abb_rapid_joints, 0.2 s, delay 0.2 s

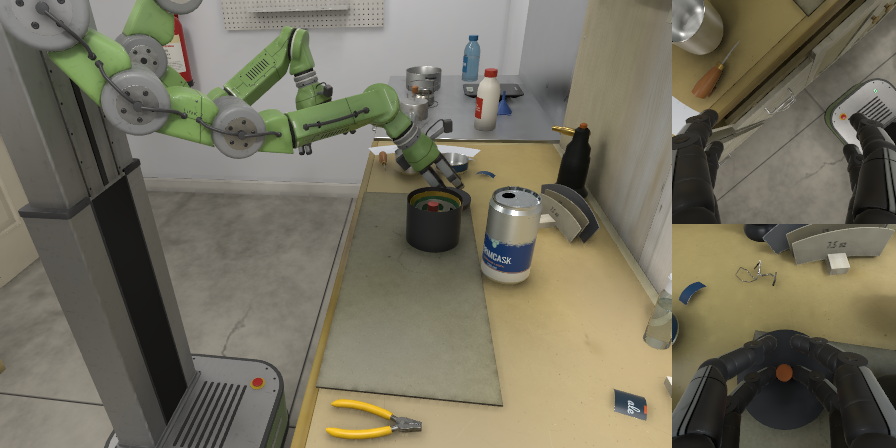R joints -35 30 21 43 143 69 -80, 687 147 52, 63 12 -77, 18 -98 -1, 12, tips 18 -14 146, 18 14 147, -18 15 147, -18 -15 147. L joints 39 -36 56 102 142 143 139, 369 337 87, 31 -12 -94, -67 -73 -12, 126, tips 18 74 147, 18 -74 147, -18 -74 147, -18 74 147. Torso joints 794. Base. Camera 608 -850 531, -16 85 -50, 99 16 -4
T_ROB_R: MoveAbsJ [-35.0,30.4,20.9,43.2,143.0,68.6,-79.5], vmax, fine, tool0;
T_ROB_R: g_MoveTo 12.4;
T_ROB_R: Set_thumb [18.4,-14.2,146.5];
T_ROB_R: Set_index [18.4,14.2,146.6];
T_ROB_R: Set_middle [-18.4,15.2,147.2];
T_ROB_R: Set_ring [-18.4,-15.2,147.4];
T_ROB_L: MoveAbsJ [38.8,-36.4,55.6,102.2,141.6,143.1,139.4], vmax, fine, tool0;
T_ROB_L: g_MoveTo 126.1;
T_ROB_L: Set_thumb [18.4,74.0,146.6];
T_ROB_L: Set_index [18.4,-74.1,146.5];
T_ROB_L: Set_middle [-18.4,-74.1,146.5];
T_ROB_L: Set_ring [-18.4,74.1,146.5];
Set_torso [793.6];
Set_base [0.0,0.0,0.0];

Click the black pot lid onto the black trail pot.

T_ROB_R: MoveAbsJ [-34.6,22.3,33.9,52.3,138.7,85.5,-89.9], vmax, fine, tool0;
T_ROB_R: Set_index [18.4,13.4,146.2];
T_ROB_R: Set_middle [-18.4,11.2,145.3];
T_ROB_R: Set_ring [-18.4,-10.2,145.3];
T_ROB_L: MoveAbsJ [38.8,-36.5,55.6,102.3,141.6,143.1,139.4], vmax, fine, tool0;
Set_base [0.0,0.1,0.0];
